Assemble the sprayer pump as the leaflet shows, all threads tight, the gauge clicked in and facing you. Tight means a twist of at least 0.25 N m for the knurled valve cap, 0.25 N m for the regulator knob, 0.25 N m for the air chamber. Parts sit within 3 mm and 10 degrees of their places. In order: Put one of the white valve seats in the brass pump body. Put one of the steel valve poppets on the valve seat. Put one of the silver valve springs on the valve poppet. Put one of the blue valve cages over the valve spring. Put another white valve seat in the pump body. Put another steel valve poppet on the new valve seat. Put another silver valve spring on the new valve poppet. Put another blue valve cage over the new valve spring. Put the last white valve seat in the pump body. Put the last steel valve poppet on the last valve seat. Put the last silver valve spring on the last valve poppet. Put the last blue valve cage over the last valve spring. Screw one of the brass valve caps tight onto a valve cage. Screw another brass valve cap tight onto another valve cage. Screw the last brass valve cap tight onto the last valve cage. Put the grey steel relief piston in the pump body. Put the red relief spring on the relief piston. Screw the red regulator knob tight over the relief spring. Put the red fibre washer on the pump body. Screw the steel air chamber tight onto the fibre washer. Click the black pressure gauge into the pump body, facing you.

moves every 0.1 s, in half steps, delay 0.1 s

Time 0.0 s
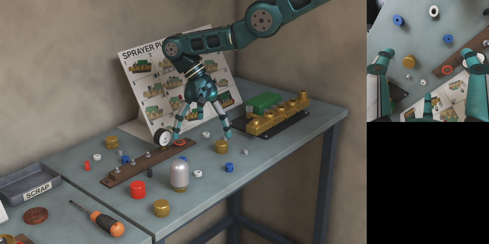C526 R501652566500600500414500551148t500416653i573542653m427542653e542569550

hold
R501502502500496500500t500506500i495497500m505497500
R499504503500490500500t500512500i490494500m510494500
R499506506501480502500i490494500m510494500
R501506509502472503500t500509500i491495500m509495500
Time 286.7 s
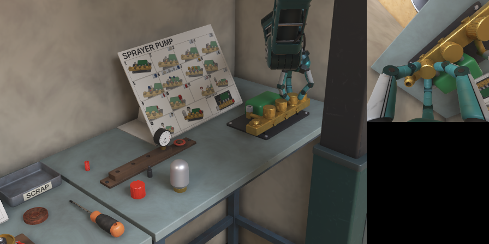C526 R578651620500600500410500544033t500475652i520512652m479512652e556596562

R500500500502456501500t500499500i501500500m499500500
R500500500500416503500t500498500i501501500m499501500
R501500498500396500500i501501500m498501500
R501500498501394498500t500499500
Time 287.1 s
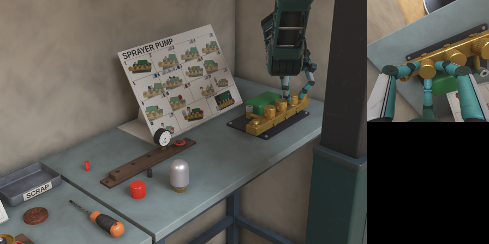C526 R578651620499600499400499493037t500472652i523513652m477514652e556600554

R500500500501394498500i500500499
R500500500502394501500t500502500i498499500m502499500
R500500500502394501500i498499499m502499499
R500500500503402500500t500508497i489494496m511494496
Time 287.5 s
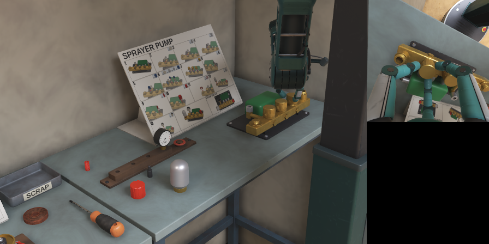C526 R578651620500600499436499423036t500473652i522513652m477513652e556604543

R500500500503440500500t500516493i479488489m520488489
R500500500500486500500t500521490i474485485m525486486
R500500500500540500500t500517493i478487488m521488489
R500498500500584500500t500513495i483490492m516491493
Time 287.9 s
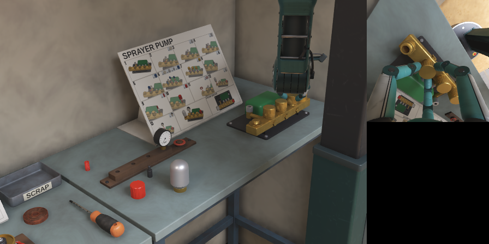C526 R578652620500600500447500415032t500475651i520512651m479512651e557604541

R500498500500604500500i482489491m517490492
R500500500500606500500t500516493i479488489m520489490
R500500500500606500500t500518492i477486487m522487488
R500500500498606499500t500515494i481489490m518490491
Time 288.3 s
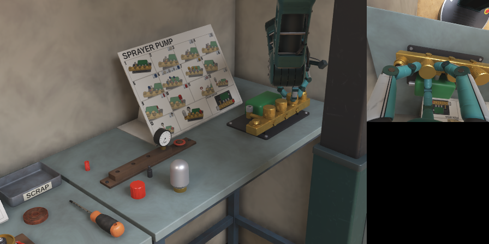C526 R578652620499600500402499478032t500475651i520512651m479512651e555601551

R500500500498606499500t500505498i494496497m506496497
R500498500500592500500t500499500i501500500m499500500
R500498500500518500500t500498500i501501500m499501500
R500500500499438502500t500498500i501501500m499501500
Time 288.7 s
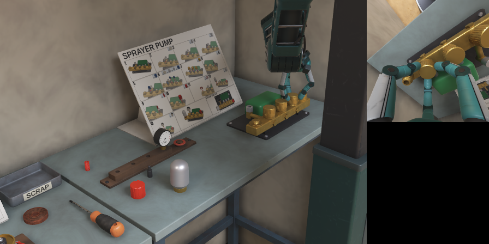C526 R578652621500600500405500530035t500473652i522513652m478513651e556598560

R501500498500400500500
R501498498500392500500
R498500499500392500500
R500500500503394500500t500501501i499499501m501500501
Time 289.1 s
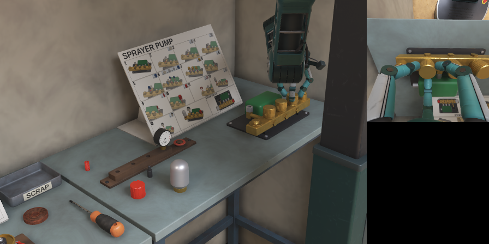C526 R578651620500600499411499454037t500472652i523513652m477513652e556602548

R500500500503394500500t500503501i497498501m503499501
R500500500503402500500t500498501
R502500501503440500500t500503499i495497498m504498499
R502500501502486501500t500512495i485491492m513492493
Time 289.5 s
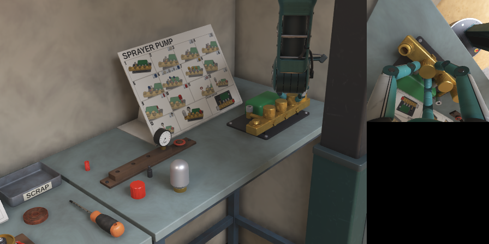C526 R578652620500600500457500410036t500472653i522513653m478513653e557604541

R500500500500540500500t500520491i476486485m523487486
R500500500500584500500t500520491i474485484m525486485
R500498500500602500500i475486485
R500498500500606500500
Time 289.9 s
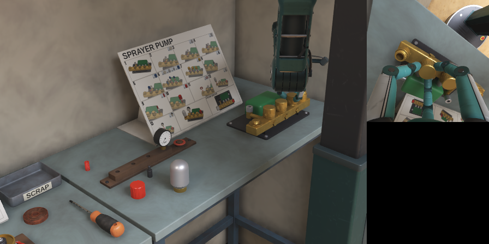C526 R578652620499600500419500441031t500474652i520511652m479512651e556603545

R502498501498608499500
R502498501498606499500t500515494i481489490m518489490
R502498501500606500500t500505498i493496497m507496497
R503498500500592500500t500499500i501500500m499500500
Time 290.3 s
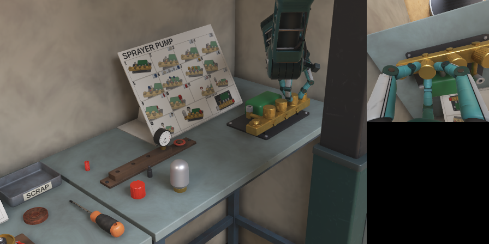C526 R578652620500600501402500518032t500474652i520512652m479512652e556599557

R503498500499518502500t500499500
R501498498499438502500t500498500i501501500m499501500
R500498497500400500500t500498500
R500500497500392500500
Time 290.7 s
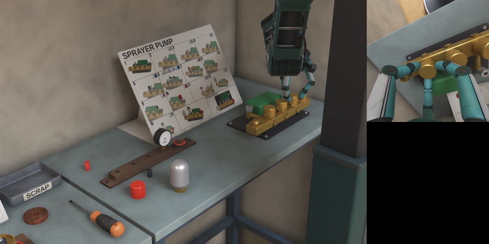C526 R578651620500600500400500493037t500472652i523513652m477513652e555600554

R498500499500392500500t500501500
R500500500502394501500t500501500i498499500m499501500
R500502500502394501500t500503500i497498500
R500502500503400500500t500499500i499500500m501500500
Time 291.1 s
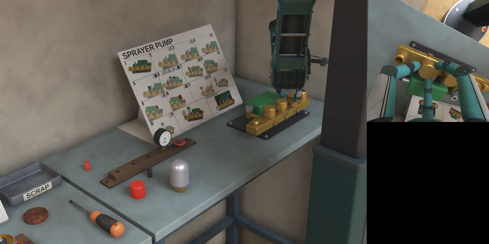C526 R578652620500600499436499423037t500472652i522513652m476514652e556604543

R502498501503440500500t500507498i490494496m511494496
R500498500502488501500t500515494i480489489m521488490
R499500502502540501500t500517493i478487487m522487488
R499500502500582500500t500512495i483490491m517490492
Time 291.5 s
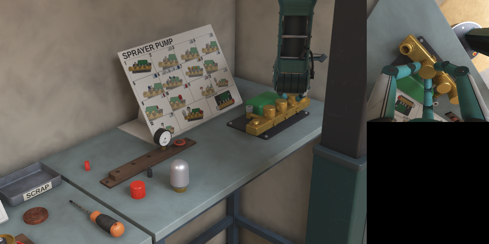C526 R578652620500600500447500415032t500474651i520511652m479512651e557604541

R499498502500602500500t500513495i482490490m518490491
R499498502500608500500t500515493i480488488m520488489
R499498502500608500500t500517492i477487486m523487487
R500498503498608499500t500518492i476486486m524486486
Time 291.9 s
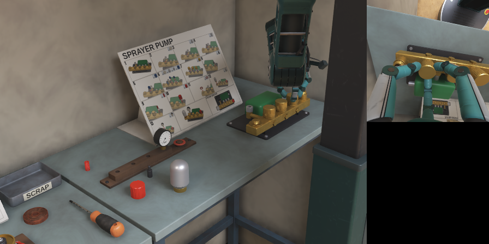C526 R578652620499600500403499477032t500475651i520511651m479512651e555602550

R502498501498608499500
R502498501498602499500
R502498501498564499500
hold
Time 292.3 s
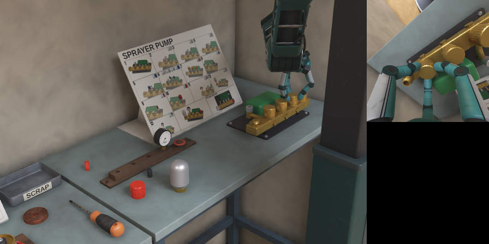C526 R578652620500600500409500542031t500475651i520511651m479512651e556596562

hold
R503498500500502500500
Rt500514494i482489490m518490490
Rt500505498i493496497m507496497
R503498500500494500500t500499500i501500500m499500500
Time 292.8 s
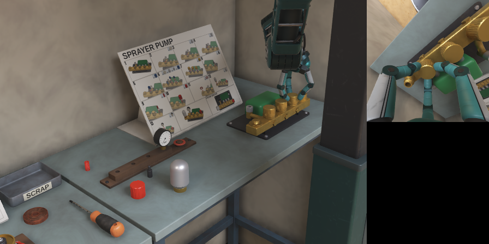C526 R578652620500600500410500543032t500475651i520511651m479512651e556596562

R503498500500458500500t500499500
R500498500500416500500t500498500i501500500m499501500
R500500497500398500500
R500500497500394500500
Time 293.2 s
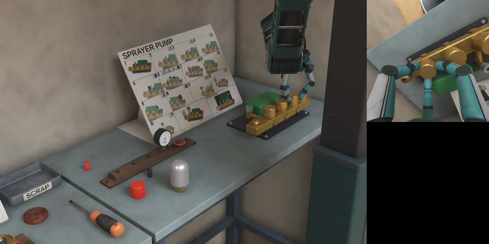C526 R578652621500600500400500502037t500472651i523513652m477513652e555600554

R501500498500394500500
R501500498500394500500t500500501i501500500m501500501
R500500500502394501500t500502501m503498501
R500500500502402501500
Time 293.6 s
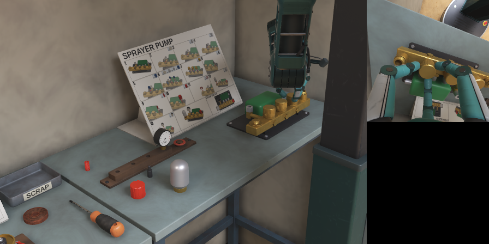C526 R578651620500600499429499430037t500472652i523513652m477513652e556604543

R501500498503440500500t500504500
R501502498501488498500t500503499i496498499m505497498
R501502498500542500500t500510496i486492494m515492493
R500502497499584502500t500514494i481489491m521488489
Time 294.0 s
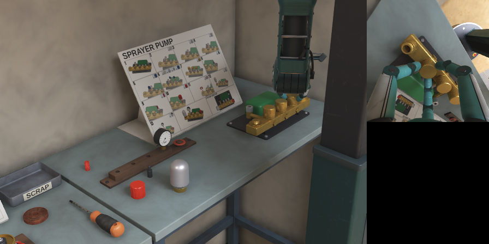C526 R578652620500600500453500412035t500474652i523513652m478512653e557604541

R500500500500602500500
R502500501500606500500t500517493i482490491m521488488
R502498501500608500500t500519492i479488489m523486487
R503498500498608499500t500521490i477487487m525485484
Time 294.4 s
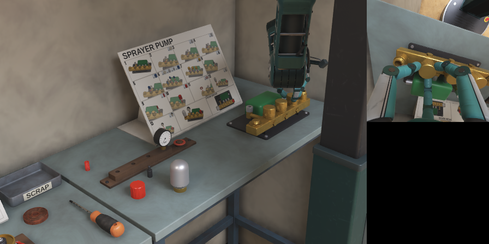C526 R578652620499600500406499467032t500474652i520512651m480512652e555601551

R500498500498608499500
R501498498498602499500m526485484
R501498498500564500500
R501498498499526502500
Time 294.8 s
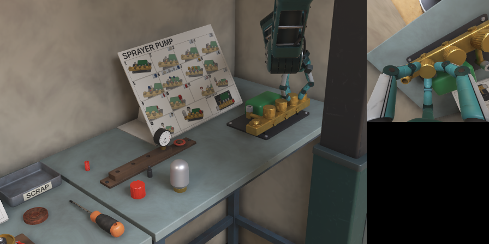C526 R578652621500600500408500539031t500475652i521512651m480512652e556597561

hold
hold
Rt500515494i482490491m519488490
Rt500505498i494496497m507496497
Rt500499500i501500500m499500500
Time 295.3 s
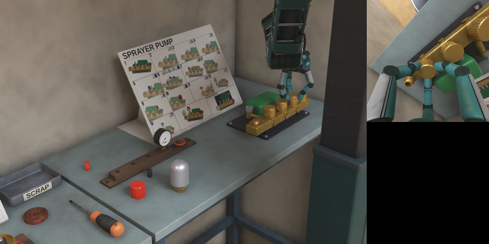C526 R578652621500600500410500543032t500475652i521512651m480512652e556596562

Rt500499500
Rt500498500i501501500m499500500
Rt500498500i501501500m499500500
Rt500495500i504502500m496502500
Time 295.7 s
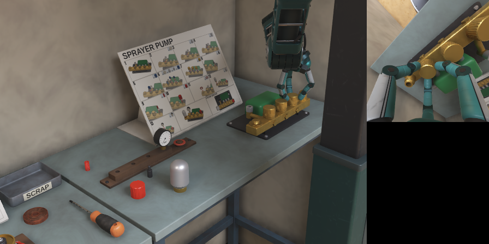C526 R578651620500600500410500544037t500473652i523513652m477513653e557596563

Ri505503500m494503499
Rm495503500
Rm497501500
hold
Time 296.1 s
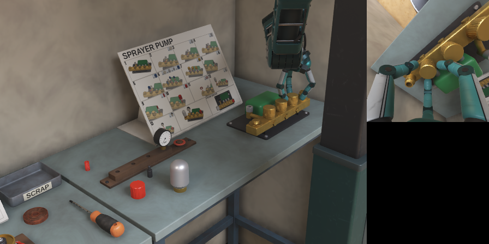C526 R578651620500600500410500544047t500468652i528516652m472516652e557596563

R500496500500496500500
R500494500500492500500
R498492499500492500500
R500490500501492498500
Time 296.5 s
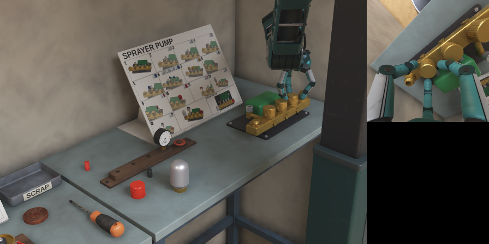C526 R578650620500600500409500540048t500468652i528516652m472516652e556596562

R500490500500490500500
R500490500500490500500
R500490500500490500500
R498490499500490500500
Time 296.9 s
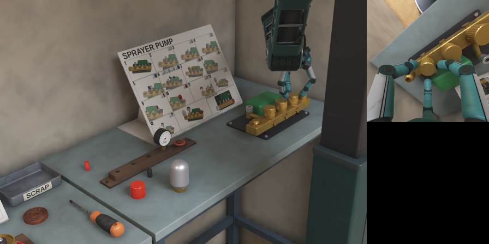C526 R578648620500600500406500534048t500468652i528516652m472516652e556597561

R492486494500490500500
R483484486500488500500t500501500i499499500m502499500
R466484475500480500500t500507500i494497500m507496500
R451488463500472500500t500511500i491495500m510494500
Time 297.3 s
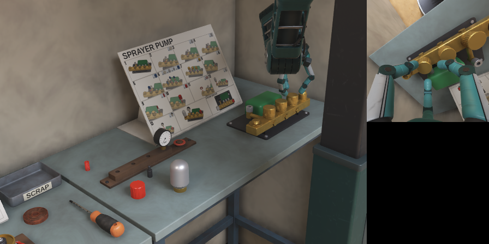C526 R574645617500600500403500523044t500470652i527515652m474515652e554599556

R440494454500466500500t500511500i491495500m510494500
R437498451500464500500t500501500i498499500m503499499
R435500450500464500500t500507497i490494496m511494495
R435500453499462502500t500503500i497499500m502499500
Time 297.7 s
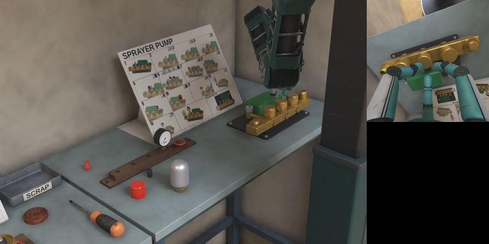C526 R560644607500600500400501497026t500478651i519511651m483510651e550604543

R435500453499462502500t500503501i498499501
R435500450500464500500t500498501i501501501m498501501
R435502450500464500500t500508497i489494495m511494495
R435502450499462502500t500500501i499500501m500500501
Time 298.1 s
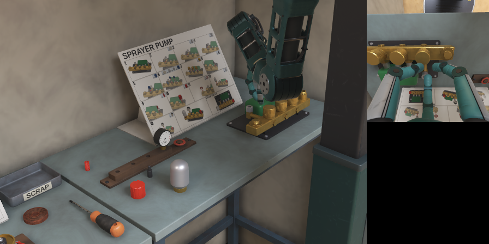C526 R546644596501600501405501469018t500482651i515509651m486508651e550606531

R435500450499462502500t500504499i495497498m505497498
R434500452499464502500t500496502i505503503m494503503
R434500451499464502500
R435500450499462502500
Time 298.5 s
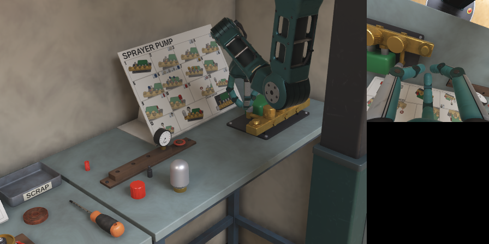C526 R531644586501600500418501443016t500483652i514508652m486508651e552607523

R433500449499462502500
R432500450499464502500
R434502452499464502500
R434502452499462502500
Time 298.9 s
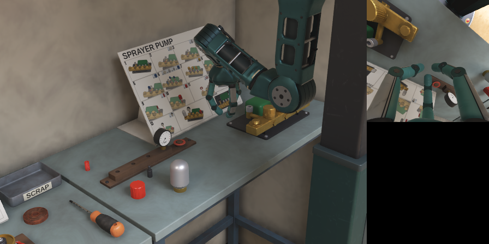C526 R517644574501600501437501422020t500482652i516509652m484509652e554607521

R432500450499464502500
R431502449499466502500
R424504444499466502500
R418506439499466502500
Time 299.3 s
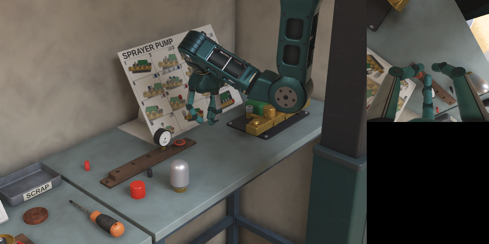C526 R501644563501600501460501408020t500482652i516509652m484509652e552607522

R415510436499470502500
R412512437497476503500
R412514437496480502500
R412516437497482500500
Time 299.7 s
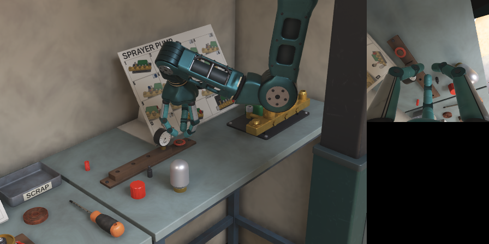C526 R483647549500600500479500402020t500482652i516509652m484509652e542606523

R417518438499482502500
R423520443499484502500
R446522459499488502500
R469522478
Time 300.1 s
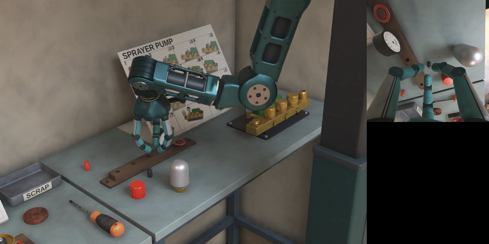C526 R467652537501600500491500400020t500482652i516509652m484509652e530604521

R486514491499498502500
hold
hold
hold
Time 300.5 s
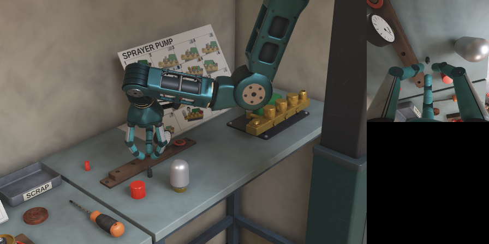C526 R465653536500600500492500400020t500482652i516509652m484509652e529603520

R500516500
R500532500
R502538501
R502538501t500503500i498499500m502499500
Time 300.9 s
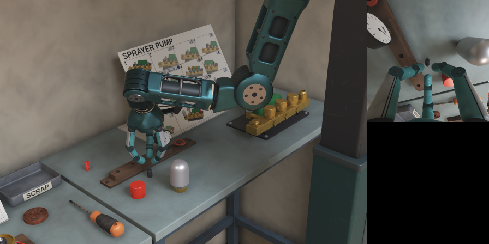C526 R465659536500600500492500400020t500482652i516509652m484509652e530603520

R500528500t500505500i496498500m504498500
R500516500
Rt500505500i496498500m504498500
R500502500t500505500i496498500m504498500
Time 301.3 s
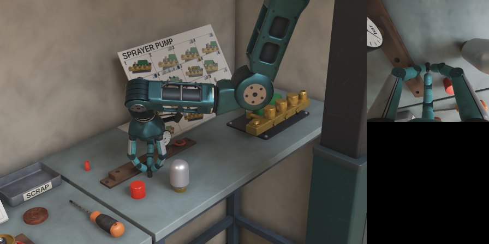C526 R465663536500600500492500400011t500487652i512507652m488507652e530603521

Rt500505500i496498500m504498500
Rt500505500i496497500m504498500
Rt500503500i495497500m505497500
Rt500502499i496498498m504498498
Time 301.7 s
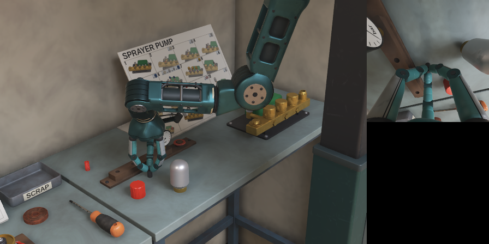C526 R465663536500600500492500400004t500491653i509505653m490506653e530603520

Rt500505496i493496495m508496495
Rt500509494i489494492m511493492
hold
Rt500508496
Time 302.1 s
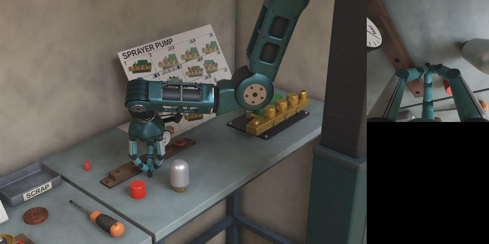C526 R465663536500600500492500400002t500492652i509505652m491505652e530603520

R500496500
R502484501
R506472505
R520466514500504500500
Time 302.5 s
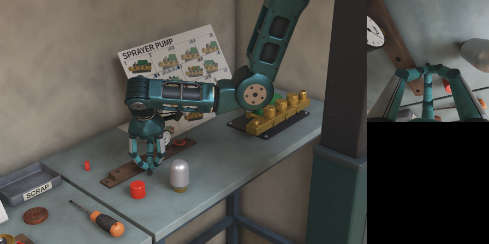C526 R466660536500600500492500400002t500492652i509505652m491505652e530604521

R538464523500506500500
R558470537500510500500
R573476546500512500500
R584482552501514498500
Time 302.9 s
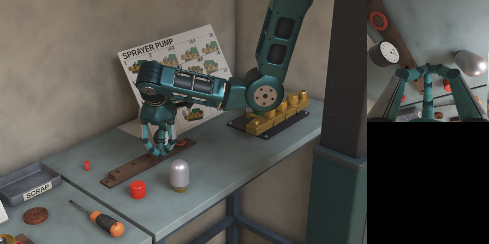C526 R477653544499600500485499401002t500492652i509505652m491505652e540606522

R587484555501516498500
R588484556500516500500
R588484556500516500500
R588484556501516498500
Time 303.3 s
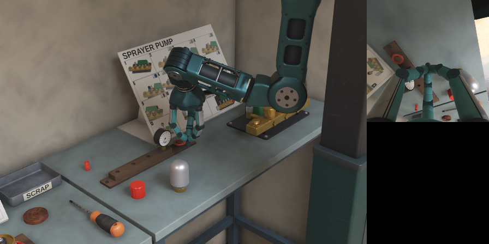C526 R497650556499600499473499404002t500492652i509505652m491505652e554607521

R588482556501518498500
R588480556501520498500
R590478555501520498500
R590478555501520498500
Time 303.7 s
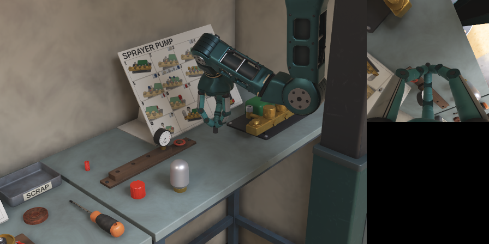C526 R516645568499600499460499409002t500492652i509505652m491505652e561606515

R587478555501522498500
R587478558503522497500
R586480562503520497500
R584482565501518498500
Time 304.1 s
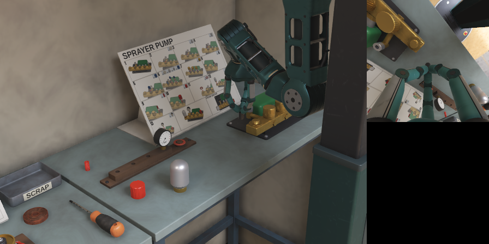C526 R536641580499600499446499416002t500492652i509505652m491505652e558606512

R580484570501516498500
R579486574501514498500
R576488577501512498500
R575488579503510497500
